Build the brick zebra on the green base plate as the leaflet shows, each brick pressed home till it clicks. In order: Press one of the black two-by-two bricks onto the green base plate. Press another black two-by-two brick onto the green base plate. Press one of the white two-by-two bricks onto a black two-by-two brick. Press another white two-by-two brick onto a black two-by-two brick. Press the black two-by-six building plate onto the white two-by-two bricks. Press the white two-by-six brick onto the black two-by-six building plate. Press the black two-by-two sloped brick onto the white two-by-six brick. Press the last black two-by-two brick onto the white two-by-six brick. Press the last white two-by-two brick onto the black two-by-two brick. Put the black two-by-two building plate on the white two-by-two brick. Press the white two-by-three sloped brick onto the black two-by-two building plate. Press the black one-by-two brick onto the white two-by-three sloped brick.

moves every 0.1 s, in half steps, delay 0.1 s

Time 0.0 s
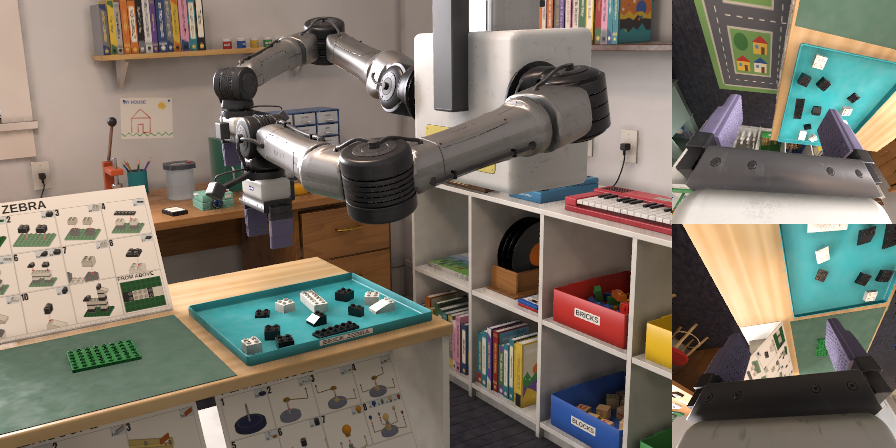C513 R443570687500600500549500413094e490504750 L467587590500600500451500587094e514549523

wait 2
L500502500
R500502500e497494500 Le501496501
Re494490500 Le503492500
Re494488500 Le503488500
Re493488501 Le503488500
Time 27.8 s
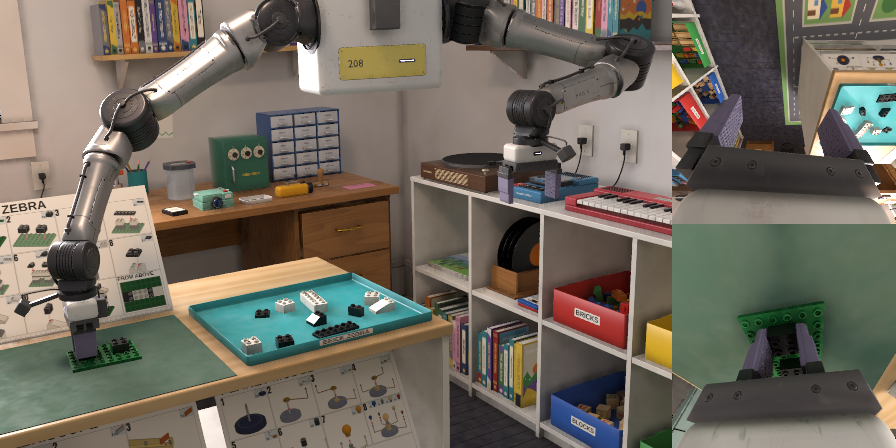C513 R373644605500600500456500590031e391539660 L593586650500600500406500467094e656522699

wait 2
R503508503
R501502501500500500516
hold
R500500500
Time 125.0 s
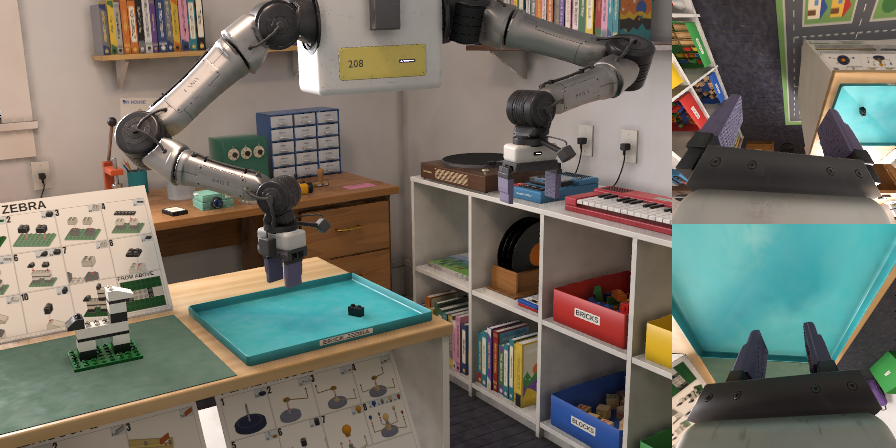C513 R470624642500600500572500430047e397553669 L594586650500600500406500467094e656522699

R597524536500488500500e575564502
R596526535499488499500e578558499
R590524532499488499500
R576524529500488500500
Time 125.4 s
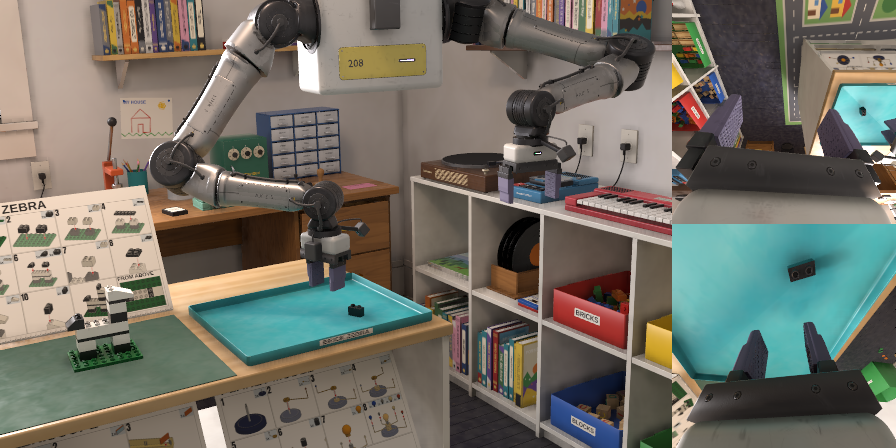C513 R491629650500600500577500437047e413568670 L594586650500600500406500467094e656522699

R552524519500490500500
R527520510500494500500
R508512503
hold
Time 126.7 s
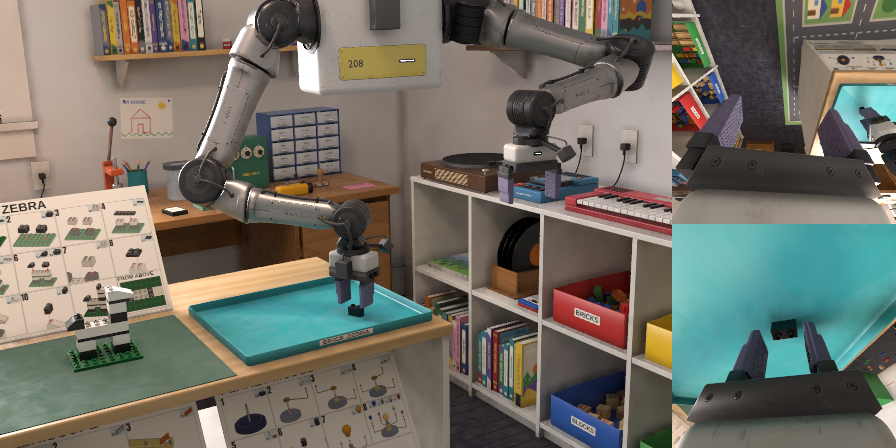C513 R503641654500600500582500443047e426576672 L594586650500600500406500467094e656522699

R500516500
R500510500e503500494
hold
hold
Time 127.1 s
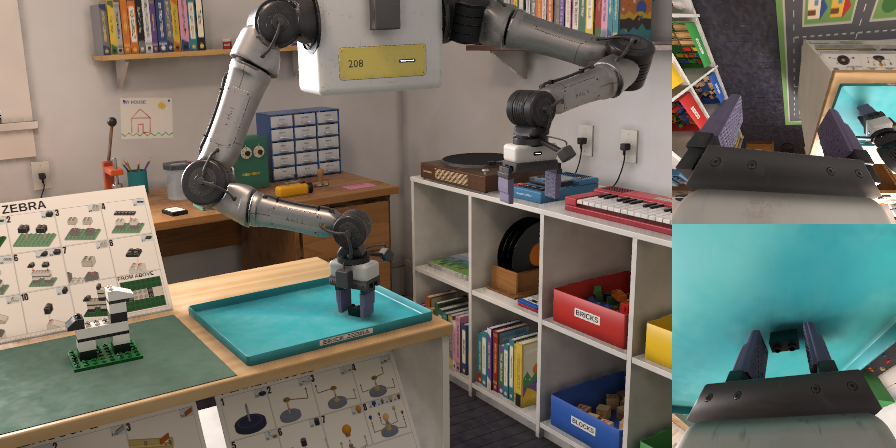C513 R503645654501600500582500443047e427576672 L594586650500600500406500467094e656522699

hold
R500500500500500500460
R500500500500500500460
R500500500500500500460
R500500500500500500460
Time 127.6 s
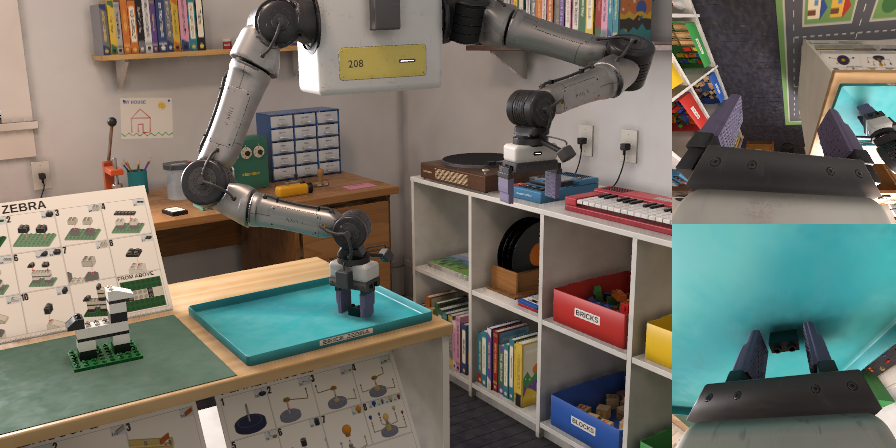C513 R503645654501600500582500443039e427576672 L594586650500600500406500467094e656522699

R500500500500500500466
hold
hold
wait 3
R500486500
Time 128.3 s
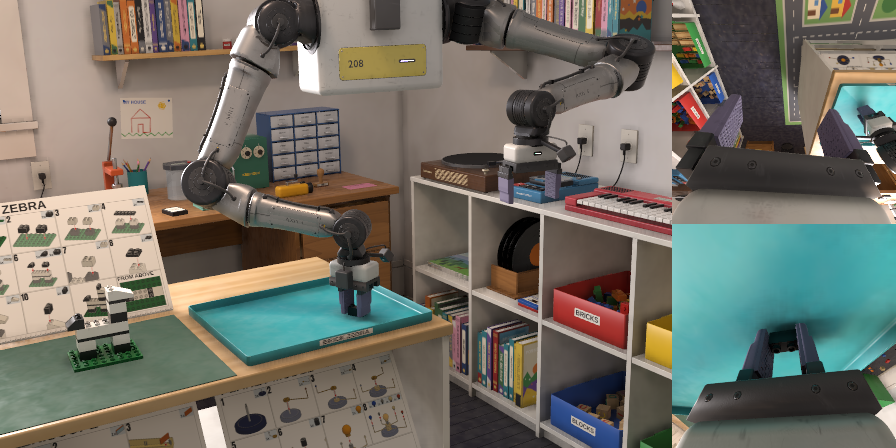C513 R503645654501600500582500443031e427576672 L594586650500600500406500467094e656522699

R497470500
R482454493500502500500
R462444487500506500500
R438444477500508500500
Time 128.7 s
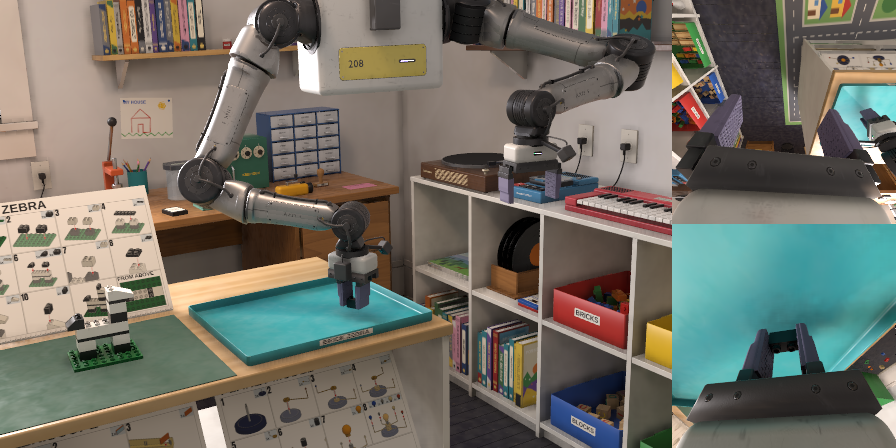C513 R502639653501600500582500443031e424575672 L594586650500600500406500467094e656522699

R421450471501510501500e428450487
R411460467501512501500e424440485
R407468465499510501500
R406472467500510500500
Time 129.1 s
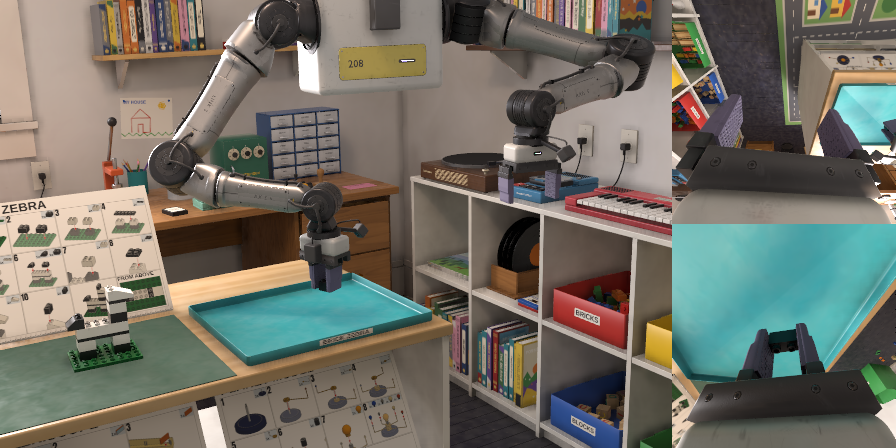C513 R483628647500600500577500436031e405561669 L594586650500600500406500467094e656522699

R406474467500510500500
R406476464500510500500
R406476464500512500500
R404476465500512500500
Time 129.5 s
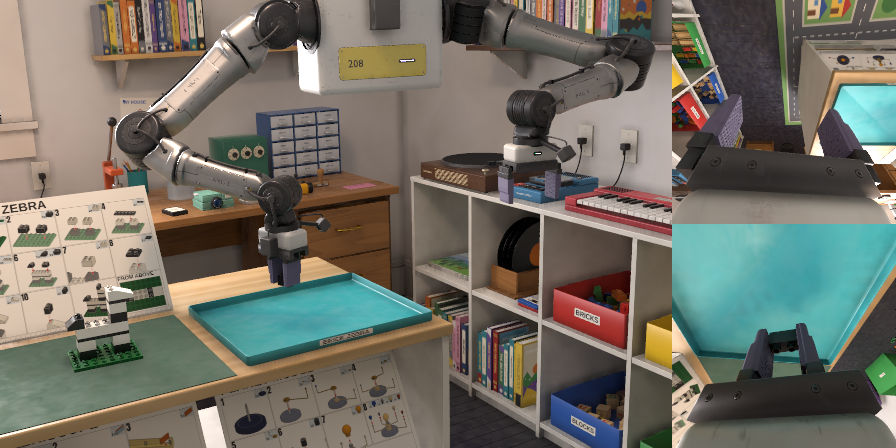C513 R463622639500600500572500430031e390544668 L594586650500600500406500467094e656522699

R406476467500510500500
R407474465500510500500
R406474464500510500500
R404476465500510500500
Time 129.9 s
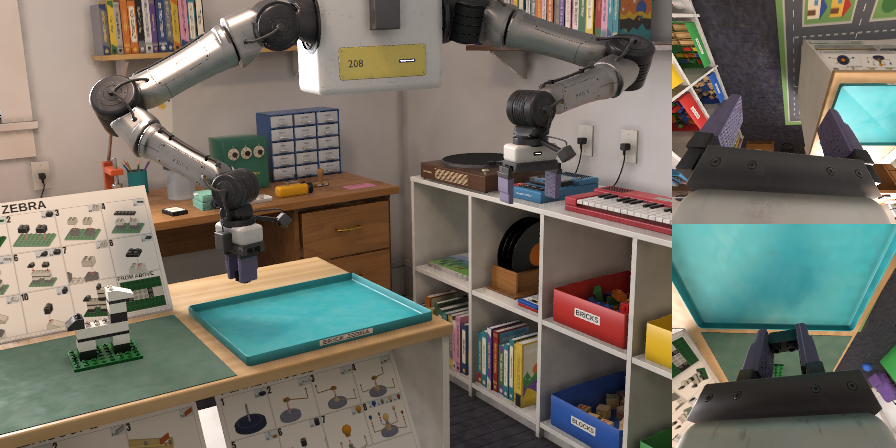C513 R444617633501600500566500425031e383530667 L594586650500600500406500467094e656522699

R406476467501512501500
R407474465500512500500
R407474465499510501500
R404476465499510501500
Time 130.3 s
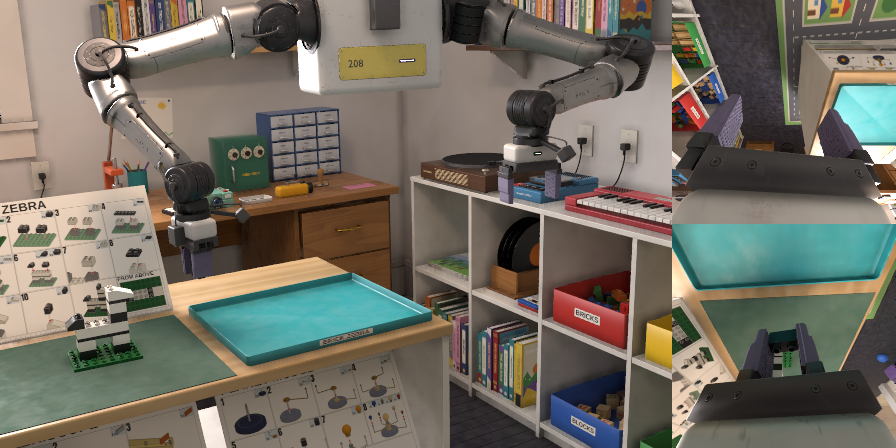C513 R424612625501600500560500420031e378510665 L594586650500600500406500467094e656522699

R406478467500510500500
R404480465500510500500
R404484465501510501500
R413494468500512500500
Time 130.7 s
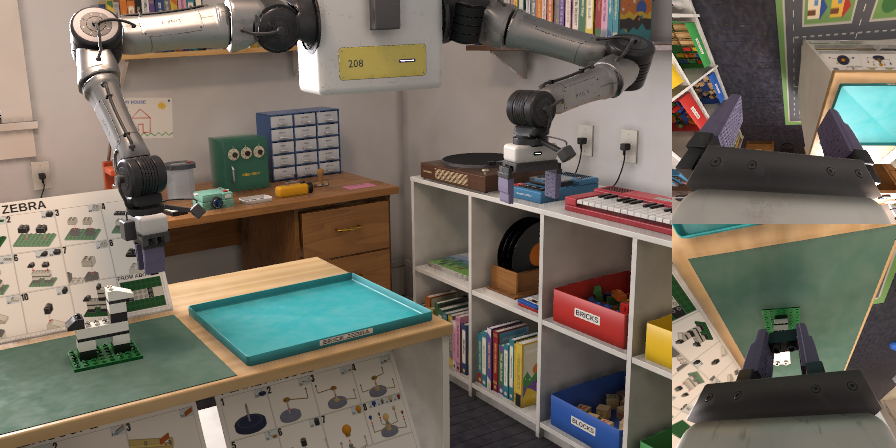C513 R403607617500600500553500415031e377497662 L594586650500600500406500467094e656522699

R427506474500510500500
R455518485500508500500
R482524493499506501500
R496520499499504501500
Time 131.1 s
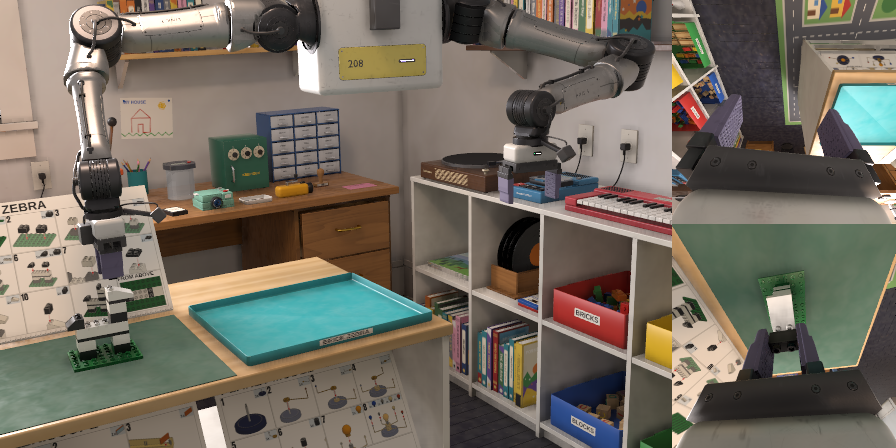C513 R387607612501600500547500412031e377498662 L593586650500600500406500467094e656522699

R500510500
R500504500
hold
hold
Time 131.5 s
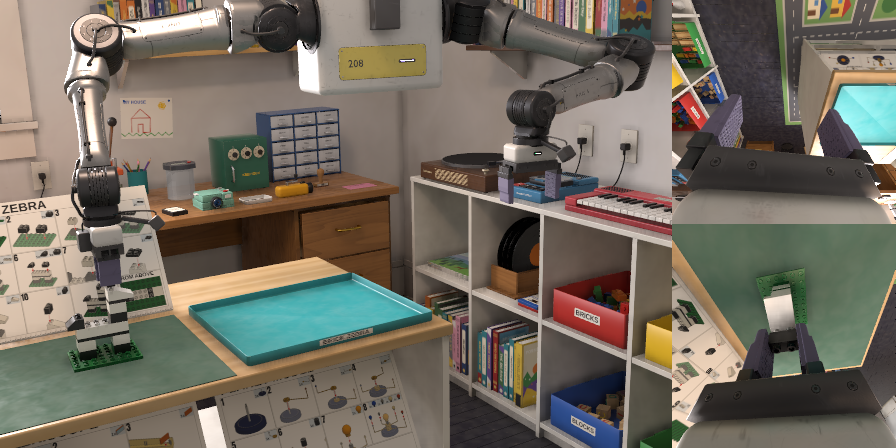C513 R387610611500600500545500411031e377501663 L594586650500600500406500467094e656522699

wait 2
R500504500
R501506501
R500508500
R499508499
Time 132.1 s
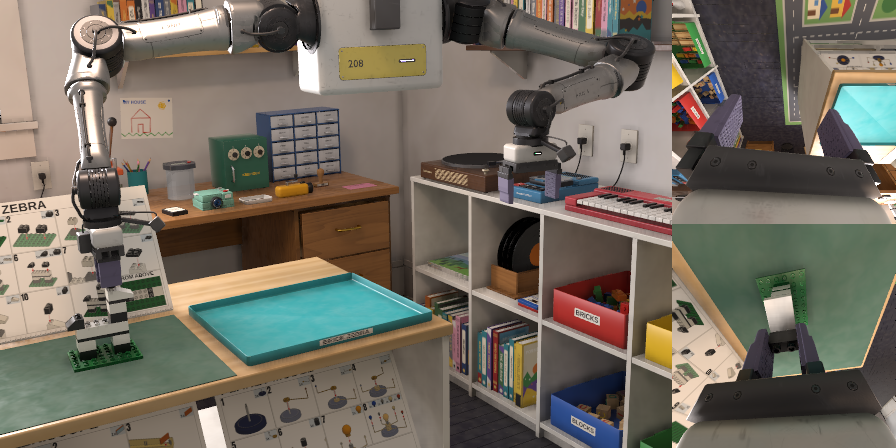C513 R387611612500600500545500411031e377502663 L594586650500600500406500467094e656522699

R501512501
R504516504
R504514504
hold
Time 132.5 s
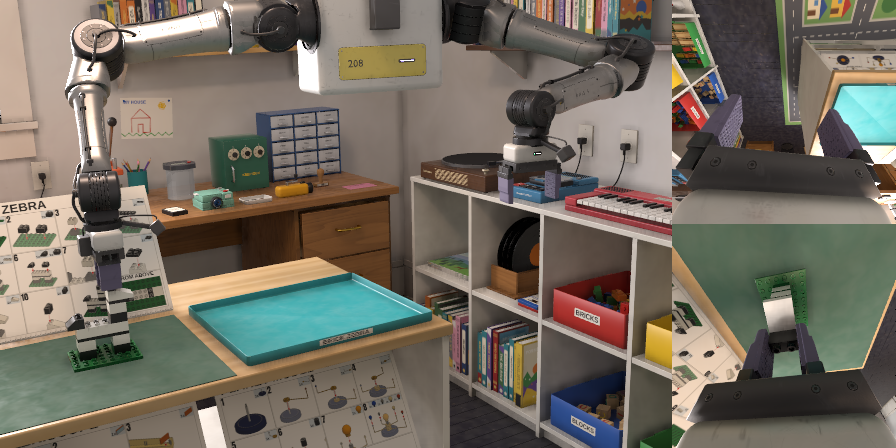C513 R387612611500600500545500411031e377504663 L593586650500600500406500467094e656522699

hold
R503506503
R500502500501500499516
R500500500
hold
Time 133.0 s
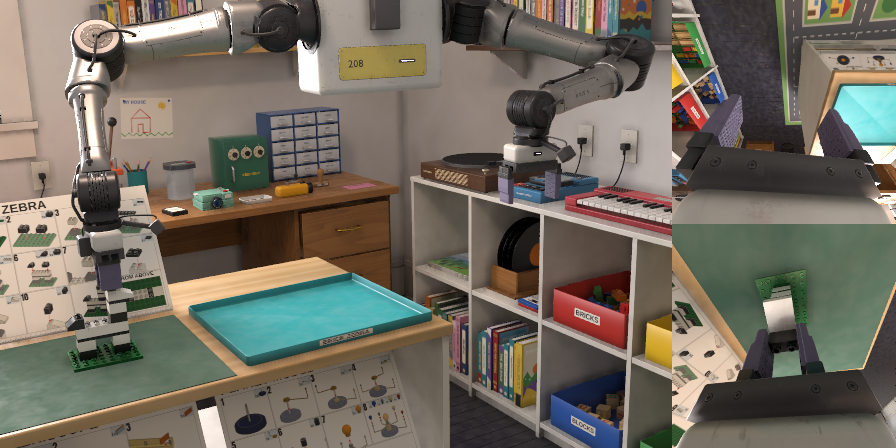C513 R387612611500600500545500411031e377504663 L594586650500600500406500467094e656522699

hold
hold
hold
hold
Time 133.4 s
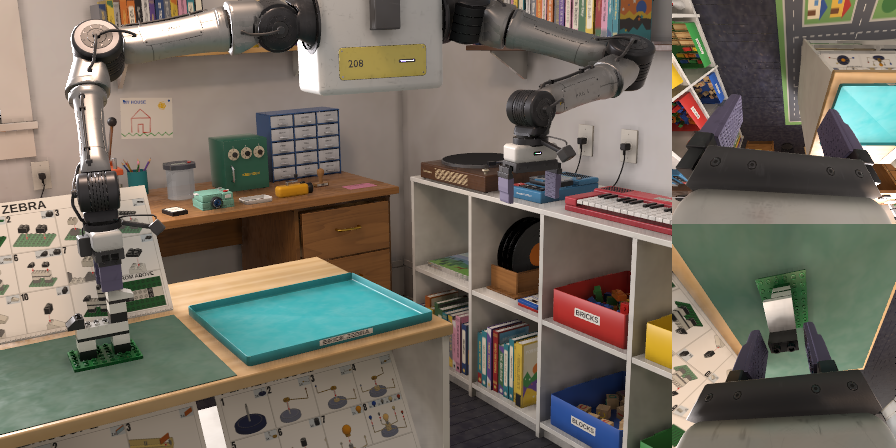C513 R387612611500600500545500411047e377504663 L594586650500600500406500467094e656522699

hold
R500488500
R501472501500500500524
R508452503
R518438507
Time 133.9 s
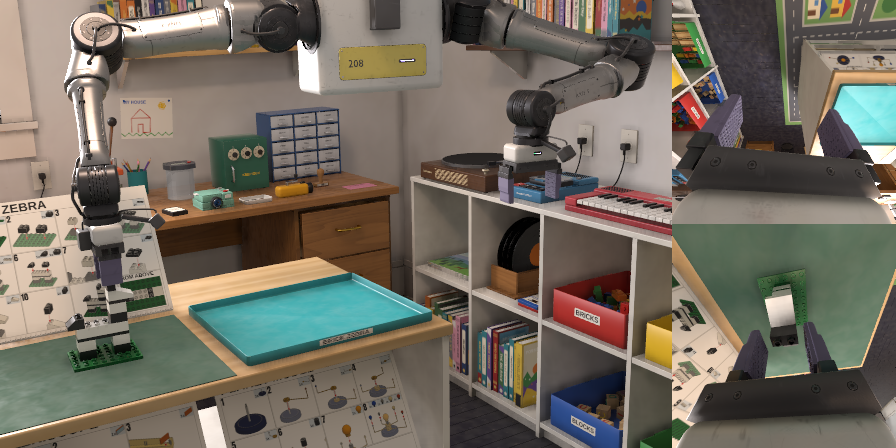C513 R387608612500600500545500411047e377500663 L594586650500600500406500467094e656522699

R539440520
R561452533
R570466537
R566478533
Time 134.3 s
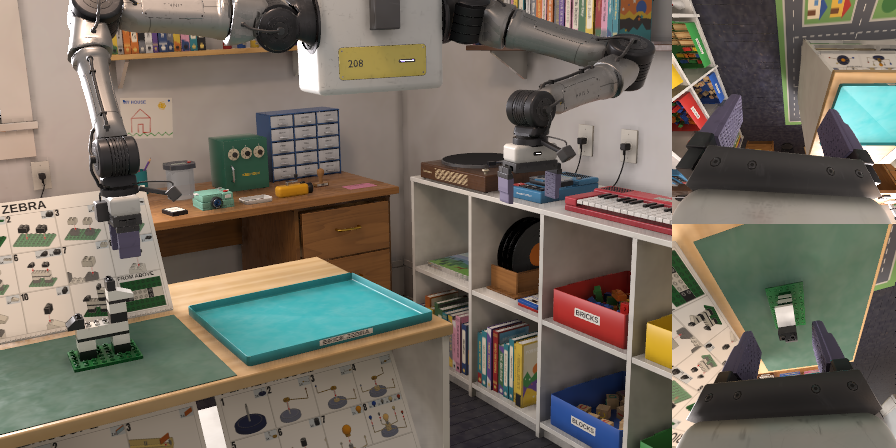C513 R397596617500600500545500411069e379484660 L594586650500600500406500467094e656522699

R549488524
R532494516
R515496507
hold
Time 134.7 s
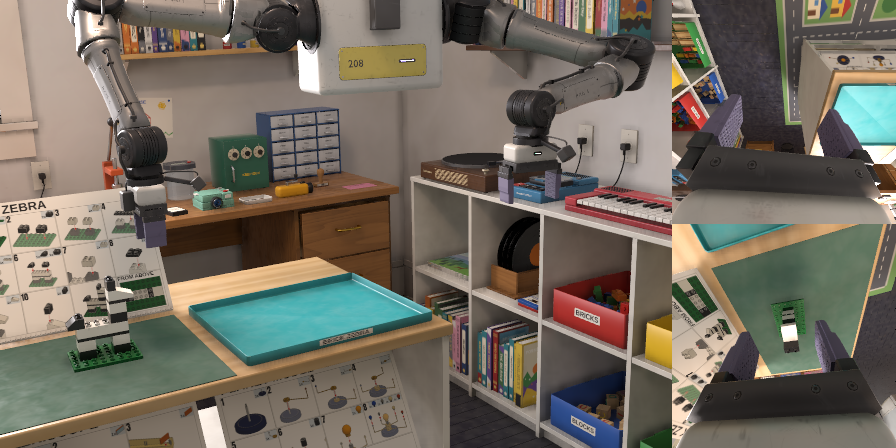C513 R406594622500600500545500411071e380480659 L594586650500600500406500467094e656522699

R500500500
hold
hold
hold
